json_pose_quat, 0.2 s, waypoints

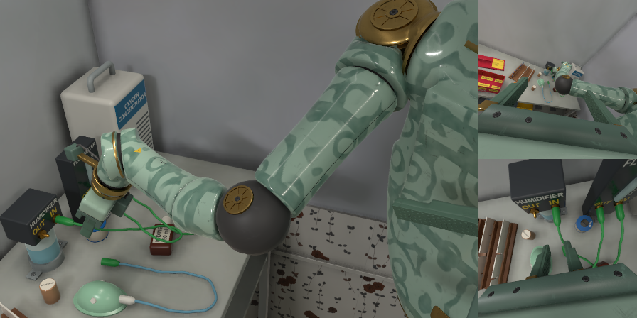R 434 -556 927, 30 -36 -88, -75 -66 1, 28. L 339 4 1274, 27 -92 -27, -87 -36 35, 110. Base. Camera 578 151 1580, -45 -66 -60, -82 57 -1
{"right": {"position": [0.434, -0.556, 0.927], "rotation": [0.106, 0.884, -0.401, 0.216], "gripper": 0.028}, "left": {"position": [0.339, 0.004, 1.274], "rotation": [0.444, 0.715, -0.351, 0.410], "gripper": 0.110}, "base": [0.000, 0.000, 0.000]}

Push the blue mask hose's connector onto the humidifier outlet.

{"right": {"position": [0.424, -0.536, 0.907], "rotation": [0.105, 0.893, -0.373, 0.230], "gripper": 0.026}}
